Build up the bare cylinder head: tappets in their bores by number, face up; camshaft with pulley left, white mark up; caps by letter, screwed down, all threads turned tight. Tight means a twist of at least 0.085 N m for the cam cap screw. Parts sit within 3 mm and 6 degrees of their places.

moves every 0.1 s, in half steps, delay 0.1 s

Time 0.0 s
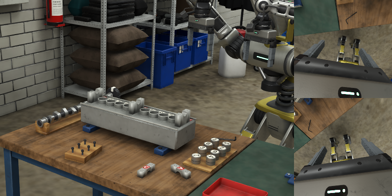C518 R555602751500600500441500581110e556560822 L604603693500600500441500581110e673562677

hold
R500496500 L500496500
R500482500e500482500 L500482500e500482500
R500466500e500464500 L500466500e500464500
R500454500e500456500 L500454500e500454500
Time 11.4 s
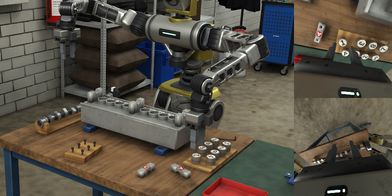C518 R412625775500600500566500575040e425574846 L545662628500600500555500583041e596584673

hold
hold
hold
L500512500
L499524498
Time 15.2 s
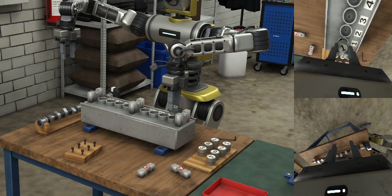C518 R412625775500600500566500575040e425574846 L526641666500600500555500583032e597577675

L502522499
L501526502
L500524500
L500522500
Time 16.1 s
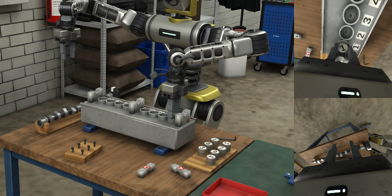C518 R412625775500600500566500575040e425574846 L526649666500600500555500583032e596580674

hold
hold
hold
L500492500e498490501
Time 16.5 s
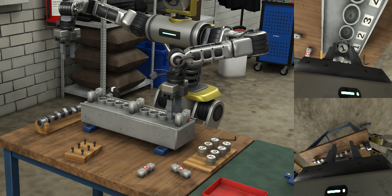C518 R412625775500600500566500575040e425574846 L526649666500600500555500583042e596580674

L500478500
L507458496500498500500
L521436490500492500500
L543440480500482500500
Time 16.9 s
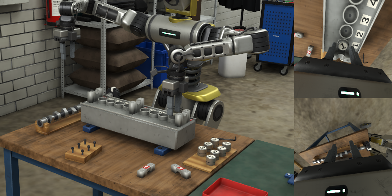C518 R412625775500600500566500575040e425574846 L526644666500600500555500584042e597578675

L568464466500470500500
L585492458500464500500
L590508455500460500500
L587526458502458499500
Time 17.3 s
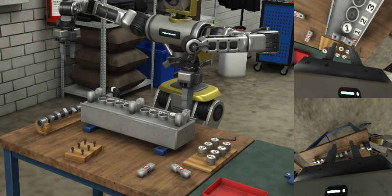C518 R412625775500600500566500575040e425574846 L540636659499600500538500593042e609580679

L580544461500458497500
L573560465499460498500
L565572469500460500500
L558574472500462500500
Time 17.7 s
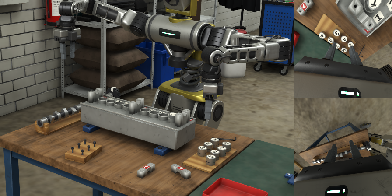C518 R412625775500600500566500575040e425574846 L559646650500600500504500600042e622589686

L552572475500466500500
L539560481500476500500
L521544490500486500500
L507526496
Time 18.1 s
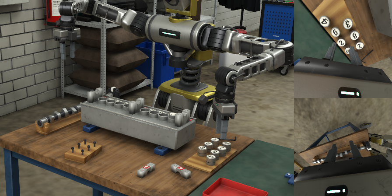C518 R412625775500600500566500575040e425574846 L568660645500600501483499599042e624591688

L502510499
hold
hold
L500510500
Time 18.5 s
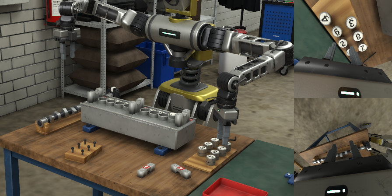C518 R412625775500600500566500575040e425574846 L569663645500600500480500598042e624591688

L502522499
L502528499
L500528500
L500526500
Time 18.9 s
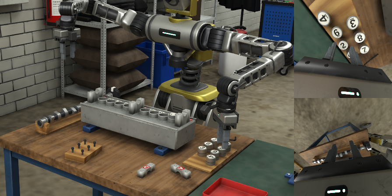C518 R412625775500600500566500575040e425574846 L569668645500600500481500598042e623592687

L500520500
L500512500
hold
hold
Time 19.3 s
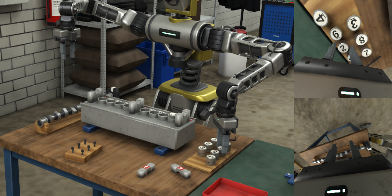C518 R412625775500600500566500575040e425574846 L569671645500600500481500598042e623592687

L500498500500500500484
hold
hold
hold
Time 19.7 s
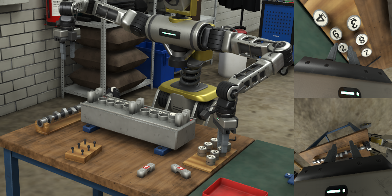C518 R412625775500600500566500575040e425574846 L569671645500600500481499598032e623592687

L500498500
L500486500
L497466500
L490438506500504500500
L479418512500512500500
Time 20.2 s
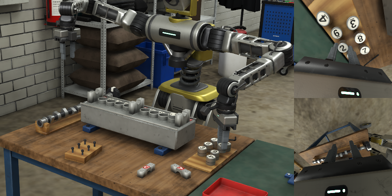C518 R412625775500600500566500575040e425574846 L569666645500600500481500598032e623592687

L461412519499520498500
L447418527500528500500
L438422532500532500500
L435426534500534500500
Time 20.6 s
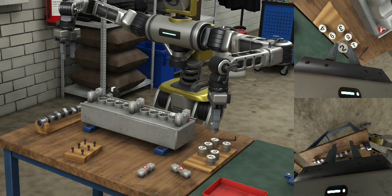C518 R412625775500600500566500575040e425574846 L560648649500600500498500600032e623590687

L429434536502534499500e458468472
L421446540502534499500e447464469
L414464544500536500500e440462469
L409482548500536500500
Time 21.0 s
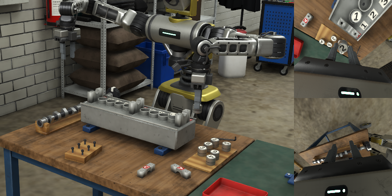C518 R412625775500600500566500575040e425574846 L541634659500600500527500596032e610581679

L408494549500534500500
L409502548501532502500
L419518540501530502500
L433532533501526502500e437492485
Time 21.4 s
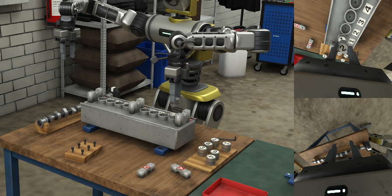C518 R412625775500600500566500575040e425574846 L524634668501600500547500588032e598577675

L461536519
L485530507498506501500
L497518503
hold
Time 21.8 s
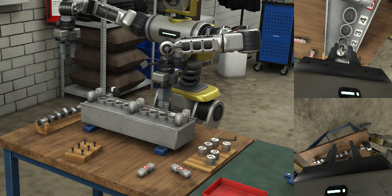C518 R412625775500600500566500575040e425574846 L517641672500600500556500583032e589577673

hold
hold
L502510499
L502522499
L501526502
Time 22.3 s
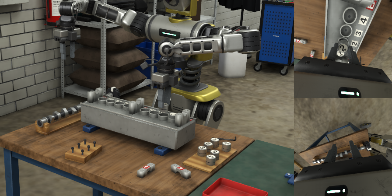C518 R412625775500600500566500575040e425574846 L517642672500600500556500583032e589578672

L500524500
L500522500
L500520500
L500512500
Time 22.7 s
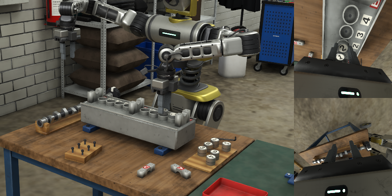C518 R412625775500600500566500575040e425574846 L517648672500600500556500583032e588580672

hold
hold
L500502500500500500510
L500502500500500500509
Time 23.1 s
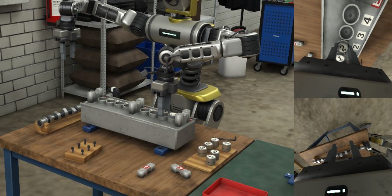C518 R412625775500600500566500575040e425574846 L517649672500600500556500583032e588581672

hold
hold
L500490500
L500476500
L509458492500490500500
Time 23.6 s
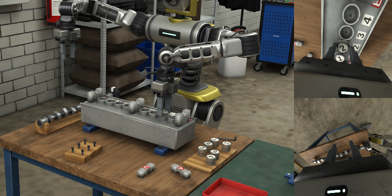C518 R412625775500600500566500575040e425574846 L517648672500600500556500583041e588580672

L526440478500470500500
L547446460501450502497e548488514
L567472446500434500500e560496518
L579494436502426499500
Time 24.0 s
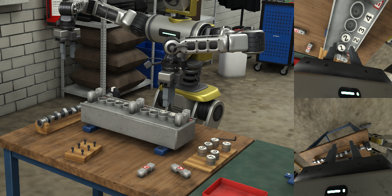C518 R412625775500600500566500575040e425574846 L524637666499600500531500595038e598578675

L584500432500424500500
L581510435500424500500
L574524442500424500500
L559550453500424497500
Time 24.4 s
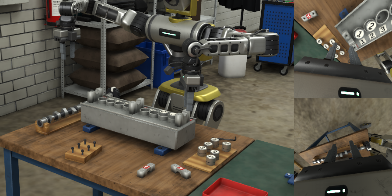C518 R412625775500600500566500575040e425574846 L542638652499600500475500597038e610583679

L543578464499424498500
L529588476500432500500e508514504
L520580483500448500500
L512562490500468500500
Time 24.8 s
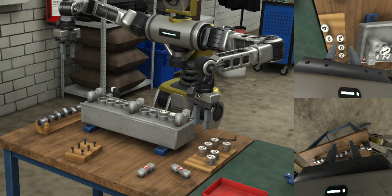C518 R412625775500600500566500575040e425574846 L551654645500600501429500571038e612586680

L506546495500484500500
L502528499
hold
L500502500
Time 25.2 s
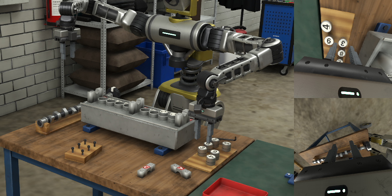C518 R412625775500600500566500575040e425574846 L552663644500600501422500562038e611588679

hold
hold
L500510500
L500522500
L500528500
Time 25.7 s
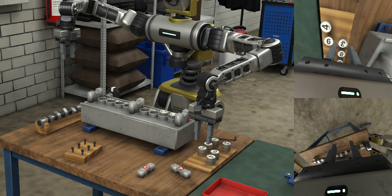C518 R412625775500600500566500575040e425574846 L552665644500600500422500563038e611588679

L500528500
L500526500
L500522500
hold
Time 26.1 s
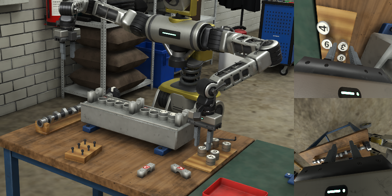C518 R412625775500600500566500575040e425574846 L552670643500600500422500563038e610589678

L500502500500500500488
L500500500
hold
hold
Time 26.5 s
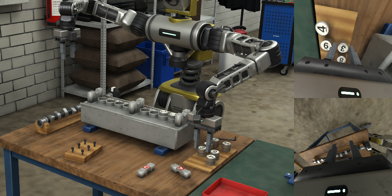C518 R412625775500600500566500575040e425574846 L552671643500600500422500563032e609590678

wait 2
L500498500
L500482500
L498462501
L495432504500508500500
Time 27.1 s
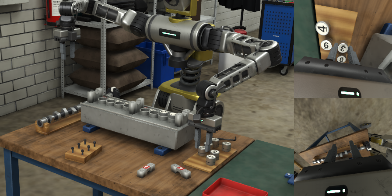C518 R412625775500600500566500575040e425574846 L552670643500600500422500563032e610590678

L492406506500518500500
L486392512500536500500e509472508
L476392518500552500500
L468396524499562498500
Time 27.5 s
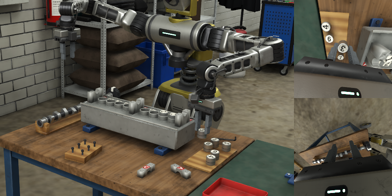C518 R412625775500600500566500575040e425574846 L549649645499600500436500577032e612584680

L460406531499566498500
L442440546500566500500
L421476561502568499500
L412496566502566499500e439474478
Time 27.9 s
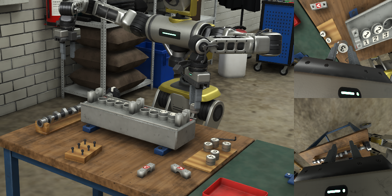C518 R412625775500600500566500575040e425574846 L541633652500600499474500596032e608580678

L410502568500564500500e434472480
L412506569501564502500
L413514568501564502500
L422522560501558502500
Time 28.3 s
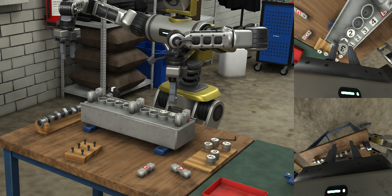C518 R412625775500600500566500575040e425574846 L520633669500600500529500596032e589575673

L439530549500546500500
L464534528500528500500
L483532511
L497520503501502502500
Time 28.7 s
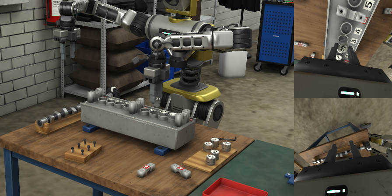C518 R412625775500600500566500575040e425574846 L509639678501600500555500584032e580576672

hold
hold
hold
L500510500
L500522500e497500500
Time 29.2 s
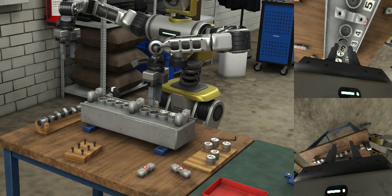C518 R412625775500600500566500575040e425574846 L508641678500600501555500583032e580577671

L500526500
L500524500
L500522500
L500520500
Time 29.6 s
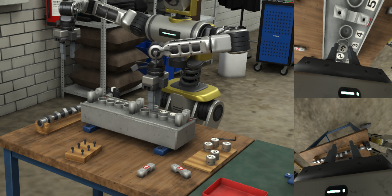C518 R412625775500600500566500575040e425574846 L508646678500600500555500583032e579578671

L500510500
L500504500
hold
hold
L500502500500500500510
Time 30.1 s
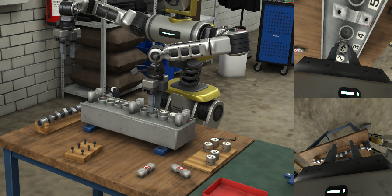C518 R412625775500600500566500575040e425574846 L508649678500600501555500583032e579579671

hold
hold
hold
L500490500
L502476499
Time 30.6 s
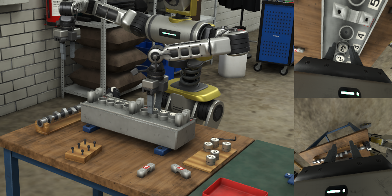C518 R412625775500600500566500575040e425574846 L508649678500600501555499583042e579579671

L514460486500504500500
L534450463498512501500
L555454441500518500500
L568470429500522500500
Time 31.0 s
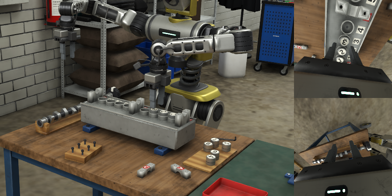C518 R412625775500600500566500575040e425574846 L512641674500600500559500581042e584578672

L573486423500524500500e564504514
L576494420499524498500
L575500421499524498500
L575506421500524500500
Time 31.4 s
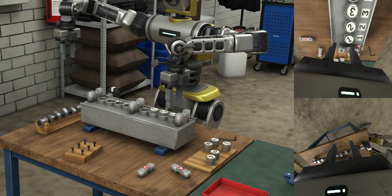C518 R412625775500600500566500575040e425574846 L529637656500600500573500568042e600580675

L573518423500524500500
L569536426499526498500
L564552433499526498500
L559566440500524500500e511514504
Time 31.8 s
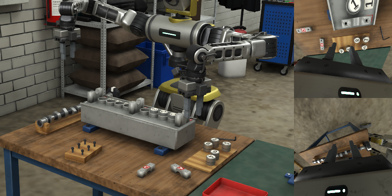C518 R412625775500600500566500575040e425574846 L543641641500600501583500556042e605583677

L553574445498524501500
L547572447497522500500
L539564459499516498500
L520548478500510500500
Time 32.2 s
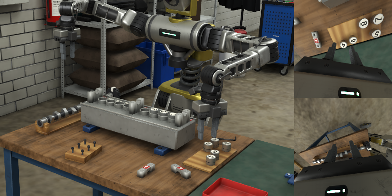C518 R412625775500600500566500575040e425574846 L554656629500600501591500541042e606587677

L506528492
hold
L500502500
hold
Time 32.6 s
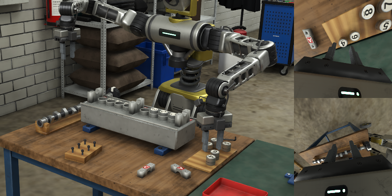C518 R412625775500600500566500575040e425574846 L557663626500600501593500536042e605590676

hold
L498512501
L498522501
L500528500
L500528500
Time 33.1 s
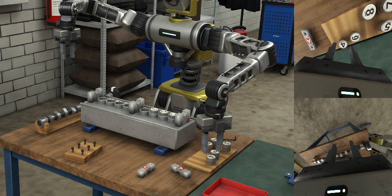C518 R412625775500600500566500575040e425574846 L557665626500600501593500536042e605590676

L500526500
L500520500
L500512500
hold
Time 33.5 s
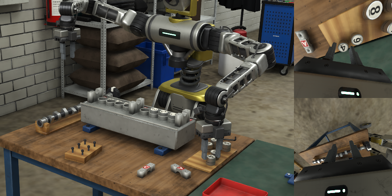C518 R412625775500600500566500575040e425574846 L557671626500600501593500536042e603592675

hold
L500498500500500500484
hold
hold
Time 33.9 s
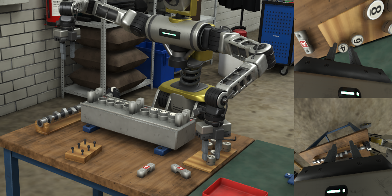C518 R412625775500600500566500575040e425574846 L557671626500600501593500536032e603592675

L500500500
L500498500
L500486500
L498466501
L494438508500498500500
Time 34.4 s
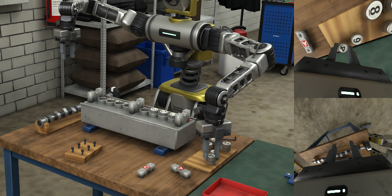C518 R412625775500600500566500575040e425574846 L557669626500600501593500536032e604592675

L484418516500494500500e515474508
L468414530500488500500e511472507
L456418545500484500500e503472503
L450424550500480500500
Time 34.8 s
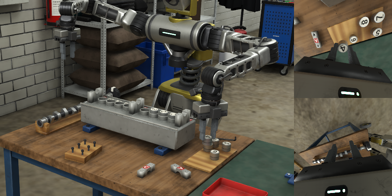C518 R412625775500600500566500575040e425574846 L552652631500600500591500542032e607587677

L447426552502480499500
L443434556502480499500
L437446561500480500500
L433462567500478500500
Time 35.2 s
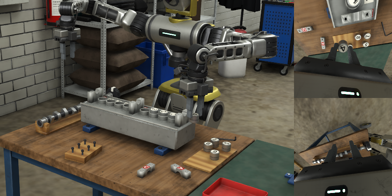C518 R412625775500600500566500575040e425574846 L540637643500600500583500555032e605582677

L429478571500478500500
L426492573501480502500e453478487
L424498574501480502500e448476489
L426498573500480500500e441478489
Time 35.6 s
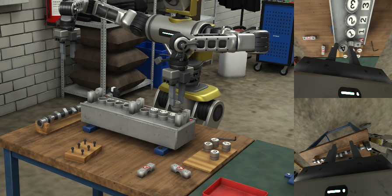C518 R412625775500600500566500575040e425574846 L525633658500600500574500568032e597578674

L426500573501480502500
L426500573501480502500
L427504572502480499500
L435516565500482500500e431490498
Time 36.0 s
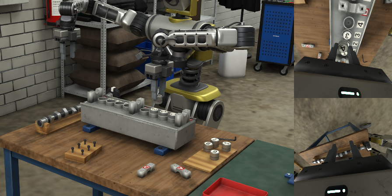C518 R412625775500600500566500575040e425574846 L509633674500600500563500578032e583574672

L447530552501486502500e440498501
L470536530501492502500e463506500
L488534510
L497520503
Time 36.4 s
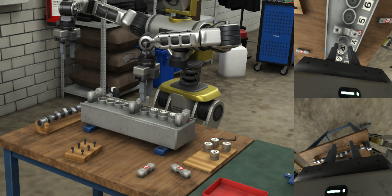C518 R412625775500600500566500575040e425574846 L500640683500600500556500583032e570574672

L500506500500500500500
hold
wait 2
L500510500
L500522500
